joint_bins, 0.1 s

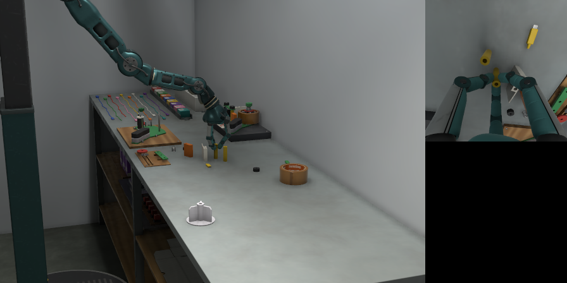R joints 7 31 45 -14 -38 -159, 595 -80 853, 0 -1 -100, -94 34 0, 9, tips 0 -13 152, 11 6 152, -11 6 152. Torso joints 820. Base. Camera -117 -2298 1526, 29 92 -27, 95 -30 0

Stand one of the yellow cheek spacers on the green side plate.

128 128 128 128 128 128 0 128 128 128 128 128 128 128 128 128 128 128 128 128
